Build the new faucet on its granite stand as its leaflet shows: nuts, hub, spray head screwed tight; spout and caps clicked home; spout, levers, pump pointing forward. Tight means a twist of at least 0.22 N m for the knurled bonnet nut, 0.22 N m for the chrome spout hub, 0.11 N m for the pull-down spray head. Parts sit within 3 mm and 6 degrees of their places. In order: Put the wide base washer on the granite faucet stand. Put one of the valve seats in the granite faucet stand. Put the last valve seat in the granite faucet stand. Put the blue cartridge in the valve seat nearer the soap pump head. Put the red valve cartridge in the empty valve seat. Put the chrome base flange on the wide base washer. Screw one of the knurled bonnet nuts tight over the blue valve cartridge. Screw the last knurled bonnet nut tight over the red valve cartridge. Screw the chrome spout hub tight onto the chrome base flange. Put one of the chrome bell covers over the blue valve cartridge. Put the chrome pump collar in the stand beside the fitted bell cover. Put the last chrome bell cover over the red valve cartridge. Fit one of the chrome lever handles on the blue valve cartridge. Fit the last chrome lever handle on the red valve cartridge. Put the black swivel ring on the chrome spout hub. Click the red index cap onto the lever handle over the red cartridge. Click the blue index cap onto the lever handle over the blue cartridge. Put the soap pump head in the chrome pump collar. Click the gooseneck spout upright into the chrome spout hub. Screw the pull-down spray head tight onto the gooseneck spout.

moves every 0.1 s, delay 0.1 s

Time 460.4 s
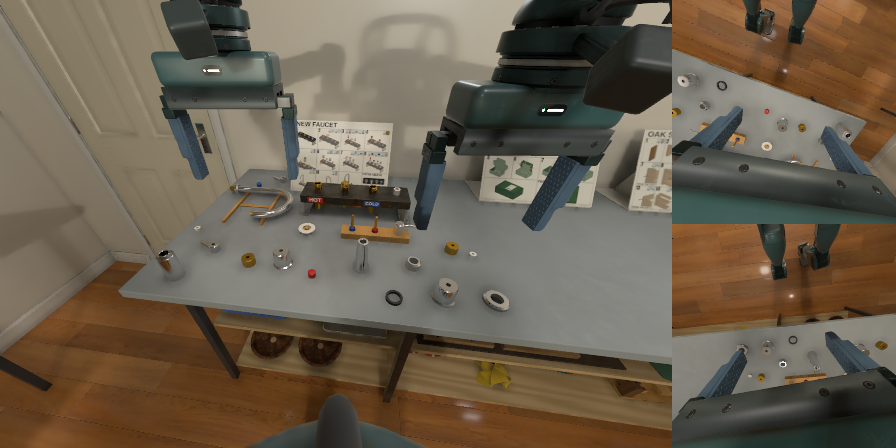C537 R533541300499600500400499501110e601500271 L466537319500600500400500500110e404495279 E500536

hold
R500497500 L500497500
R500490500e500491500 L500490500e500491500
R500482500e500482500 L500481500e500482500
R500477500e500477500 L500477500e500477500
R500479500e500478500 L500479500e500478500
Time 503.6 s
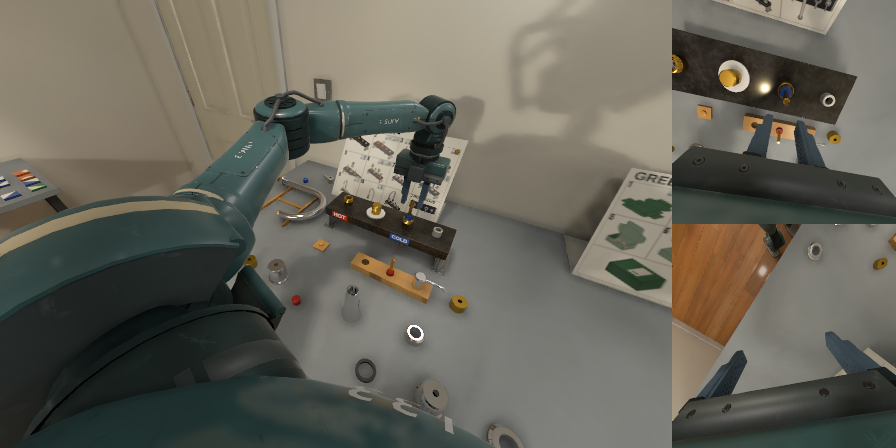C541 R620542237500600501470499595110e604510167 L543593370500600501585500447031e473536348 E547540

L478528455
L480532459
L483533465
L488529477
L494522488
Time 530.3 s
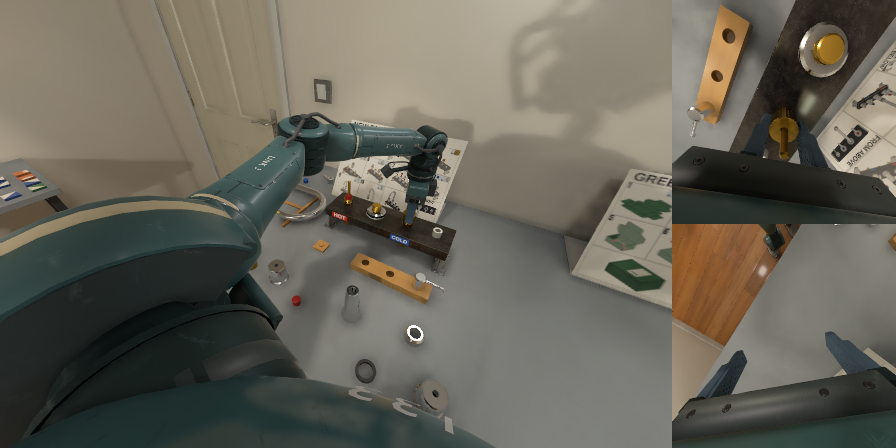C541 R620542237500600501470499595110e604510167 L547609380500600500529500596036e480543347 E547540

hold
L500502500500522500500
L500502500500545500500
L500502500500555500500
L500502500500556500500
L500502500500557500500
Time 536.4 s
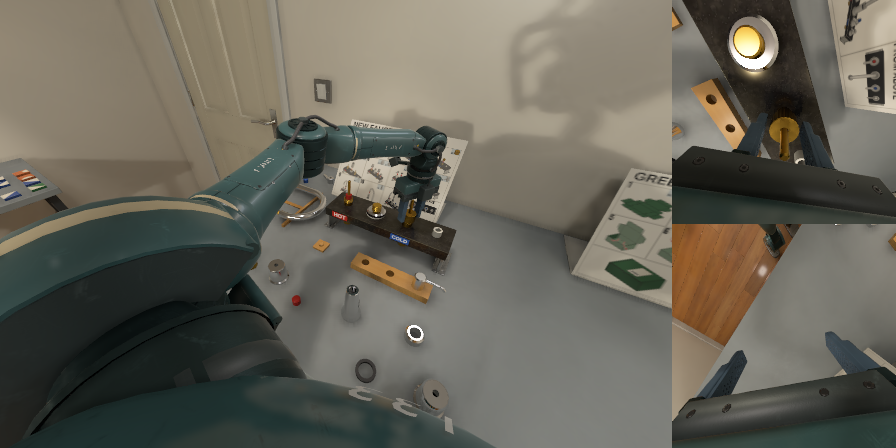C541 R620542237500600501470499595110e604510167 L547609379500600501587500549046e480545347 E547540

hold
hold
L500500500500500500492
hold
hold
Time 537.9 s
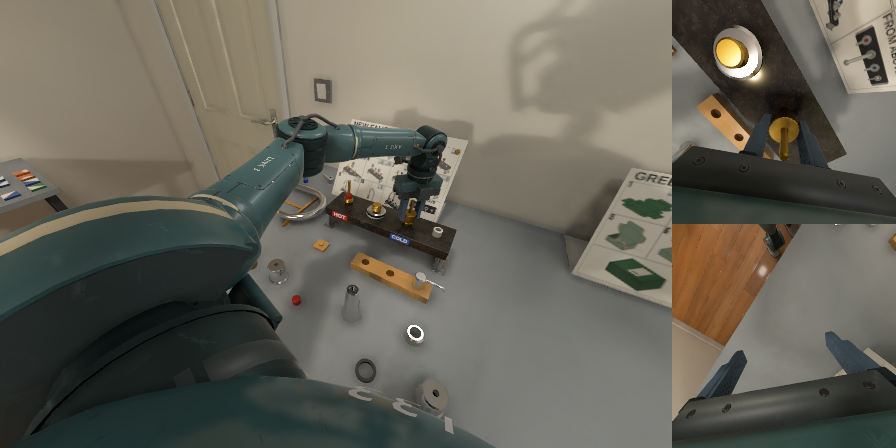C541 R620541237500600501470499595110e604510167 L547609379500600501599500510036e480544347 E547540

L500500500500555501500
L500500500500555501500
L500500500500555500500
L500500500500556500500
L500500500500556500500
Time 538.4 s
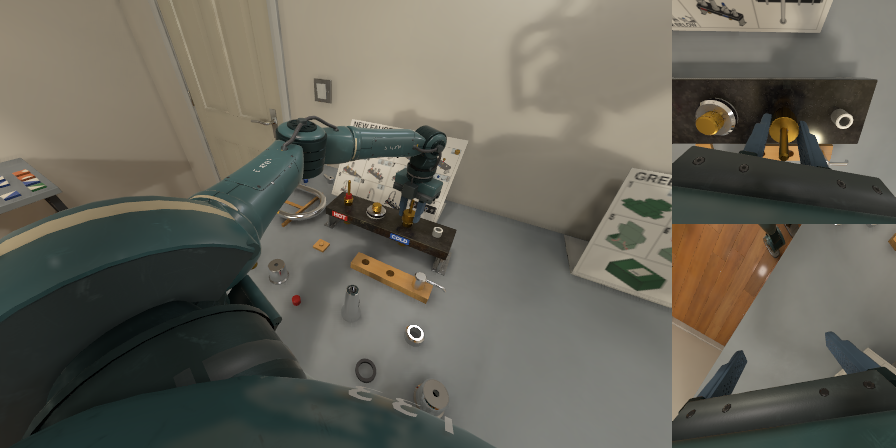C541 R620541237500600501470499595110e604510167 L547609379500600500563500422036e479545347 E547540

L500500500500555500500
Re500500500 L500500500501555500500e501497500
L500499500501554500500
L500499500500556500500
L500499500500555500500
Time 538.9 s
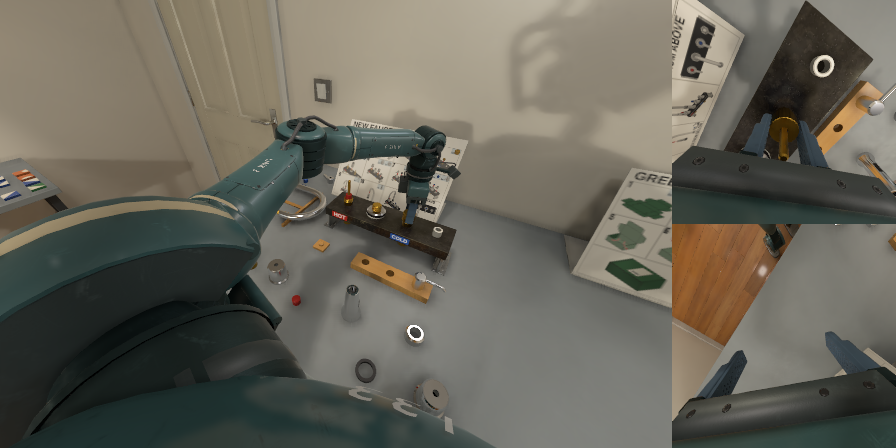C541 R620541237500600501470499595110e604510167 L547609379501600500468500405036e479545347 E547540

L500499500501555500500
L500499500501555500500
L500499500500556500500
L500499500500556500500
L500499500500555500500
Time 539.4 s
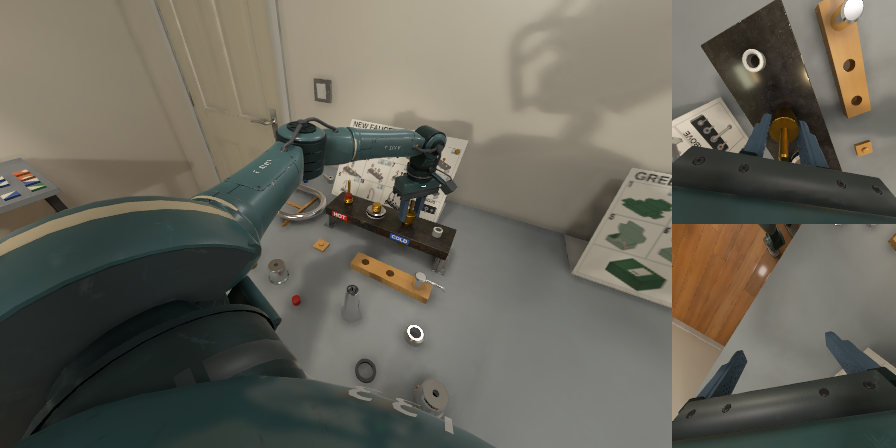C541 R620541237500600501470499595110e604510167 L547609380500600500403500475036e479546347 E547540

L500499499500556500500
L500499499500556500500
L500499500500552500500
L500499500500533500500
hold
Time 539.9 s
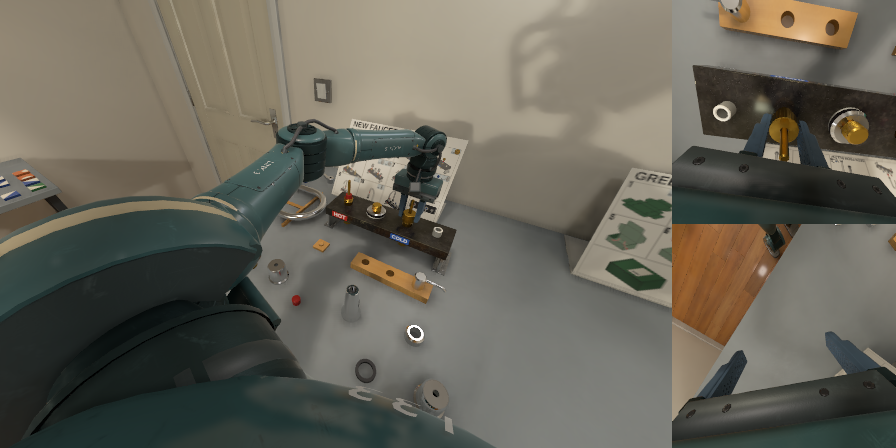C541 R620541237500600501470499595110e604510167 L547609379500600500425500567036e480546347 E547540

hold
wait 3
L499498499
hold
hold
hold
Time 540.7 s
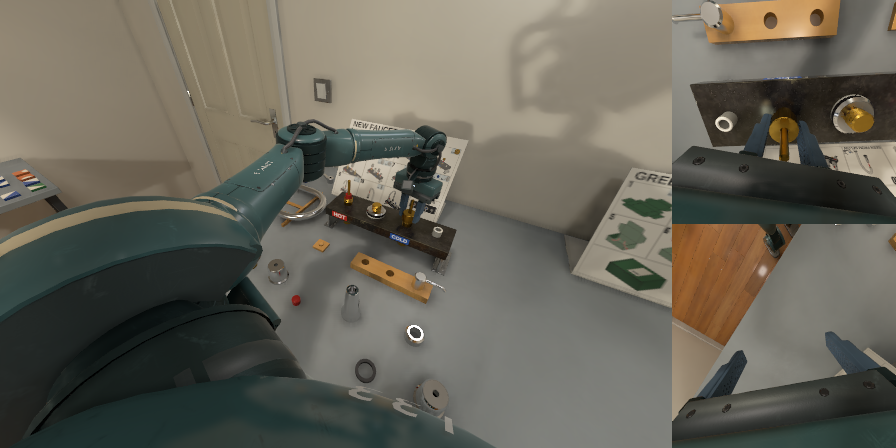C541 R620542237500600501470499595110e604510166 L547609379500600500433500575036e479546347 E547540

L499498499500500500510
hold
hold
hold
L500501501500488500500
L500500500500467500500
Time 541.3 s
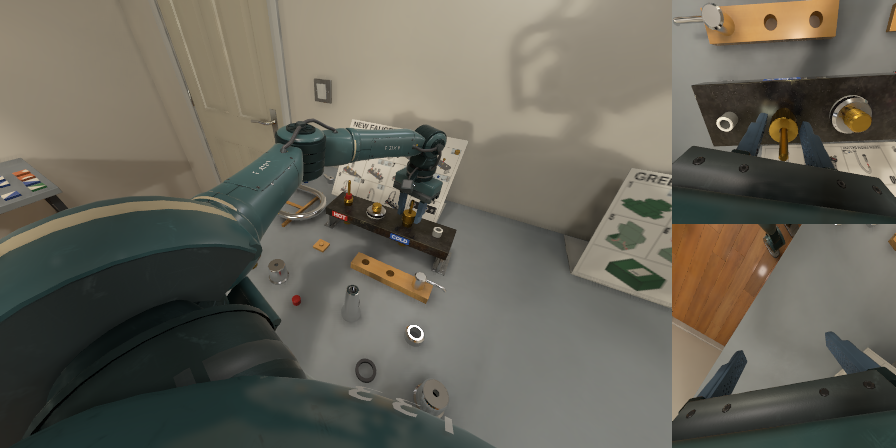C541 R620541237500600501470499595110e604510167 L547609379500600500433500575046e479546347 E547540

L500500500500451500500e500496500
L500500500500446500500
L500500500500446500500
L501500500500445500500
L500500500500445500500
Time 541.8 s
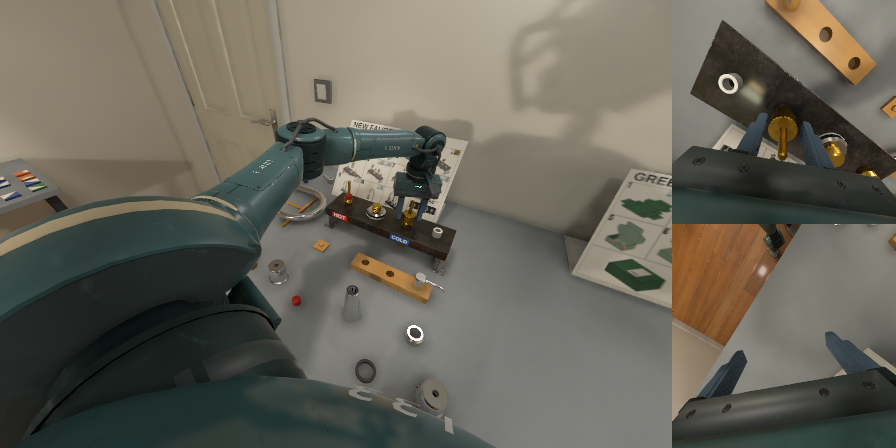C541 R620542237500600501470499595110e605510167 L547609379500600500400500504046e479546347 E547540

L500500500500444500500
L500500500500445500500
L500500500500445500500
L500500500500444500500
L500500500500445500500
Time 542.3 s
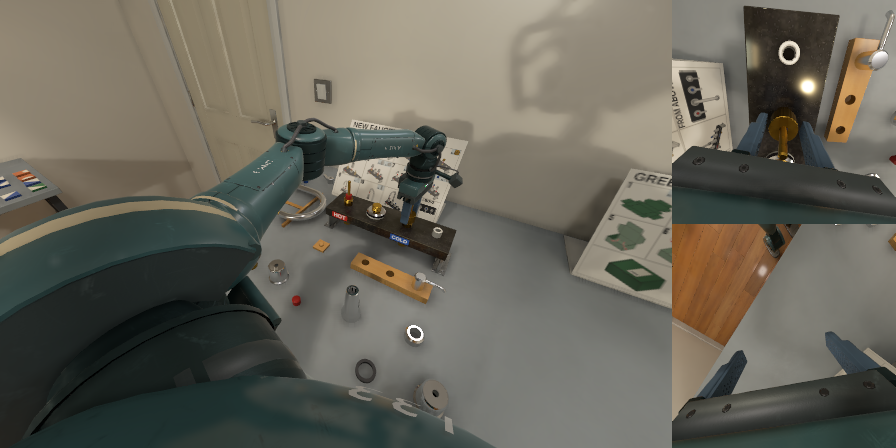C541 R620542237500600501470499595110e605510167 L547609379500600500443500418046e479546347 E547540

L500500500501445500500e499496501
L500500500501445500500
L500499500500445499500
L500500500500444499500
L500500500500445500500
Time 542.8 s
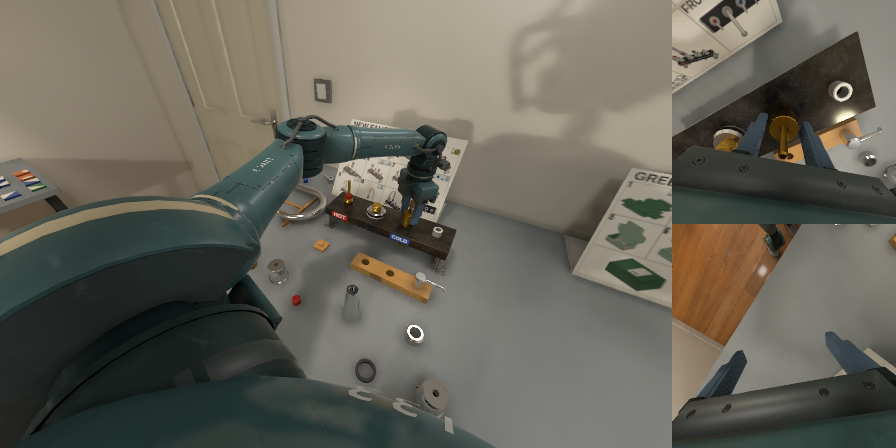C541 R620542237500600501470499595110e604510167 L547609379500600501538501407046e479545347 E547540

L500501500500446500500
L500500500500445500500
L500500500500445500500
Re500500501 L500500500500444500500e502496500
L500500500500445500500
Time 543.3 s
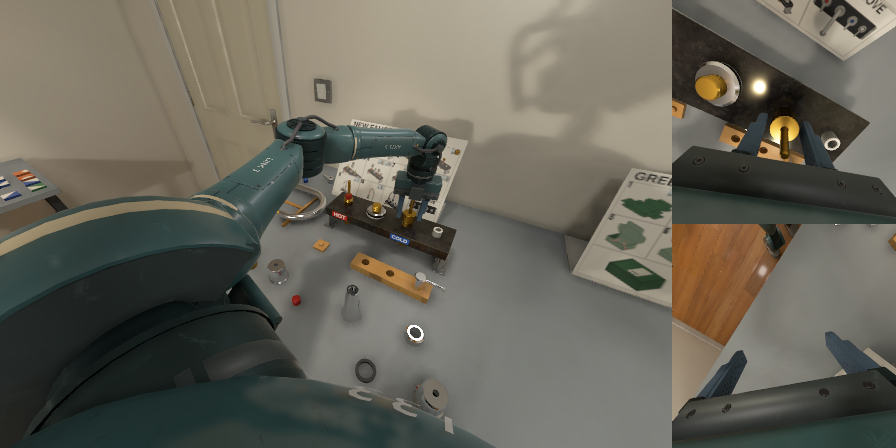C541 R620542237500600501470499595110e604510167 L547609379500600501598500481046e479545347 E547540

L500499500500445500500
L500500500500445500500
L500500500500456500500
L500500500500478500500
hold
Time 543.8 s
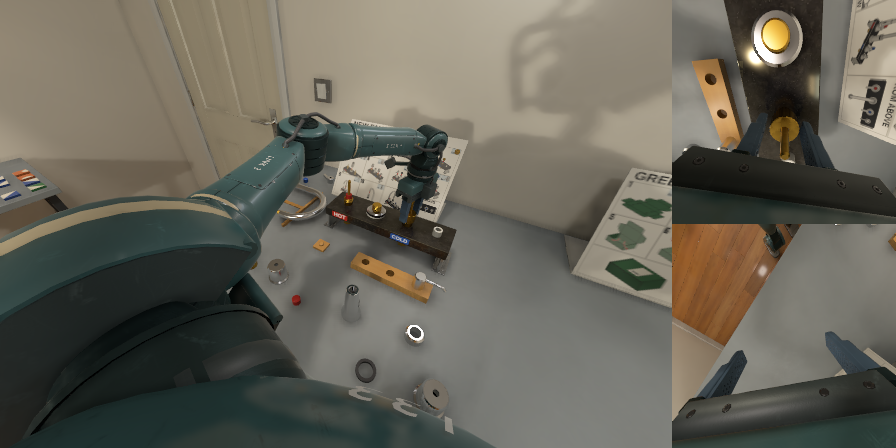C541 R620541237500600501470499595110e604510167 L547609379499600501573500568046e480543347 E547540

hold
L500500500500500500492
hold
L500500500500500500492
L500500500500500500492
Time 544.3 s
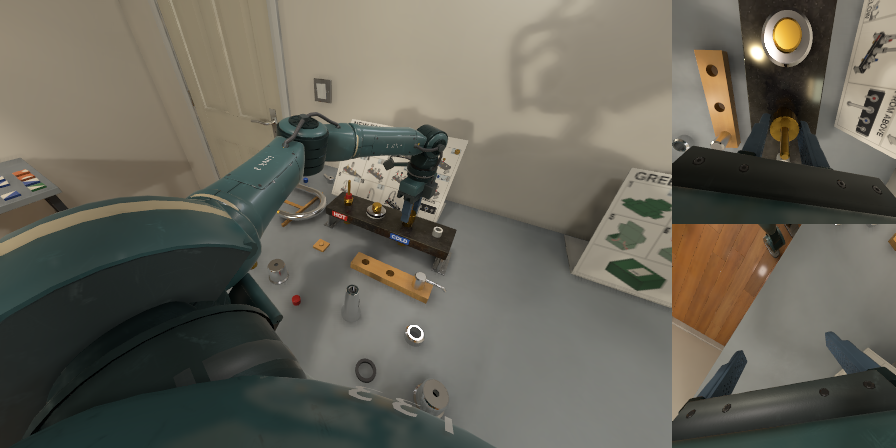C541 R620541237500600501470499595110e604510167 L547608379499600501569500572038e480543347 E547540

hold
hold
L499500500500512500492
L499500500500534500500
L499500500500550500500
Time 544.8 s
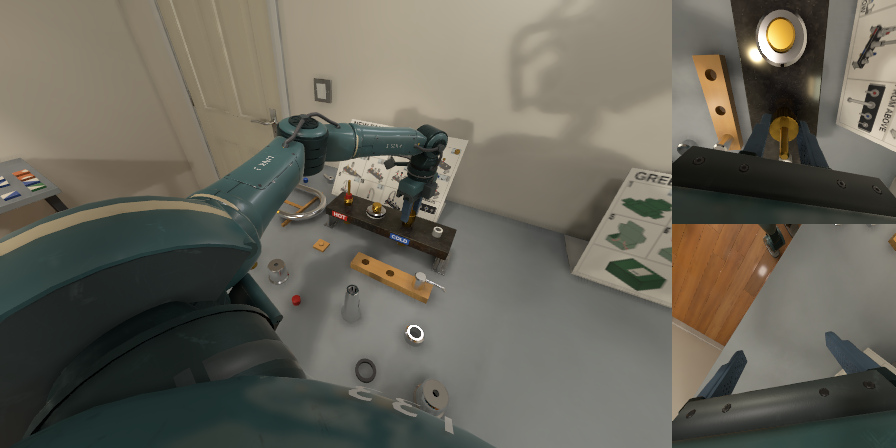C541 R620541237500600501470499595110e604510167 L547609379499600501578500563036e480543347 E547540

L499500500500554500500
L499500500500555500500
L499500500500555500500
L499500500500555500500
L499500500500555501500
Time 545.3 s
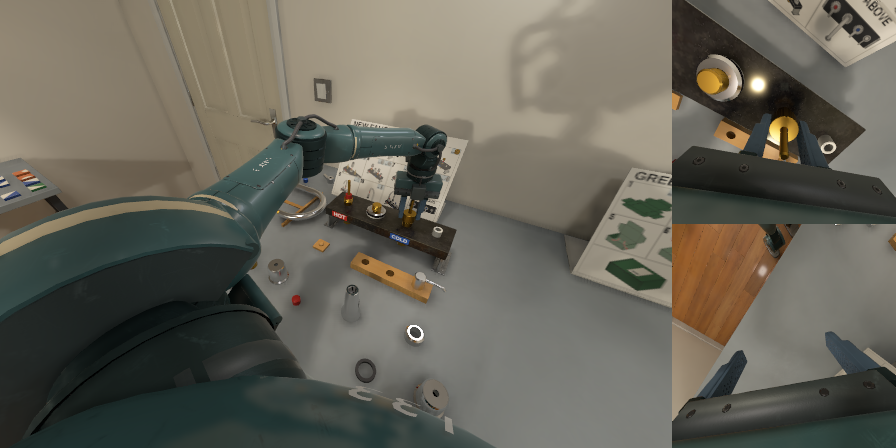C541 R620541237500600501470499595110e604510167 L547609379500600501596500470036e479544347 E547540

L499500500500555501500
L499500500500556501500e500498500
L499500500500556501500
L499500500500556501500
L499500500500555501500
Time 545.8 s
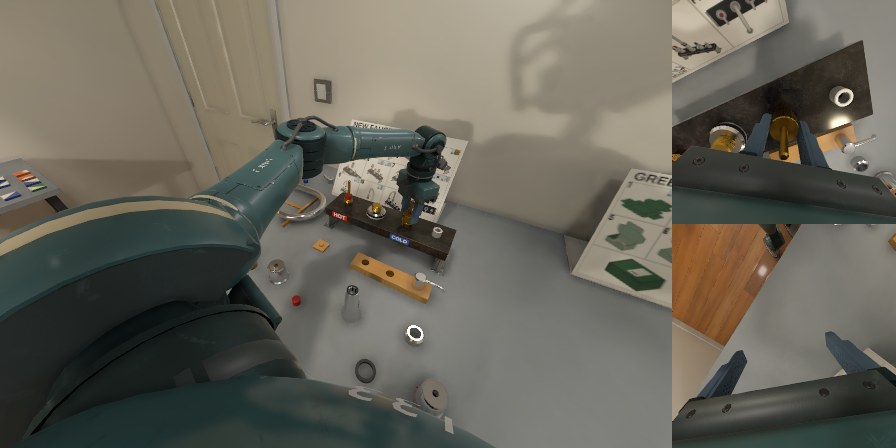C541 R620542237500600501470499595110e604510167 L547609380500600500527500404036e479545347 E547540

L499500500501555500500
L499500500501555500500
L499500500500555500500
L499500500500555501500
L499500500501555501500
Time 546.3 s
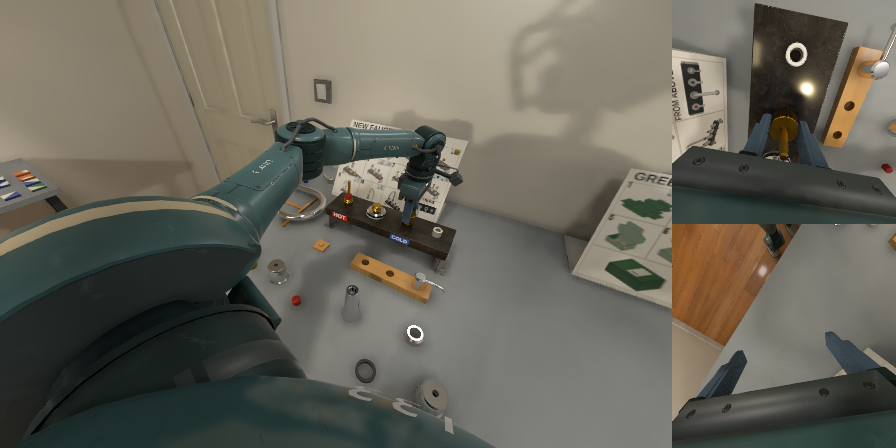C541 R620542237500600501470499595110e604510167 L547609380501600500434500425036e479546347 E547540

L499500500500556500500
L499499499500555500500
L499499499500555500500
L499499499500555500500
L499499500500555500500
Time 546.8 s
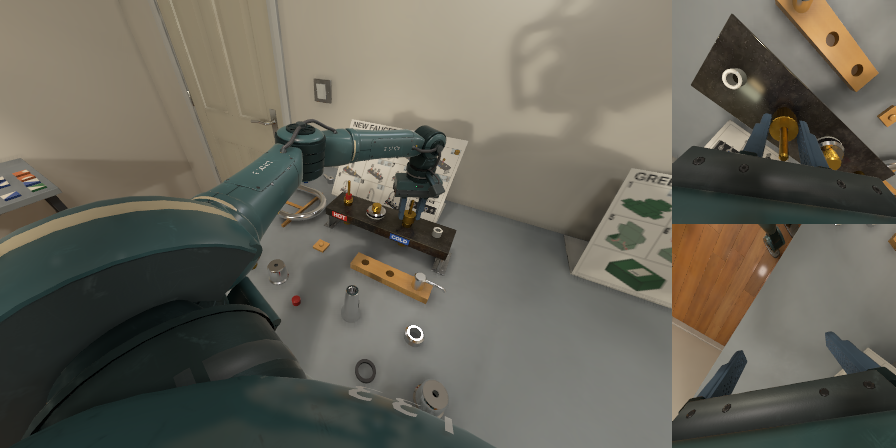C541 R620542237500600501470499595110e604510166 L547609379500600500401500515036e479546347 E547540

L499499500500555500500e500497500
L499499499500544500500
L499499499500523500500
hold
hold
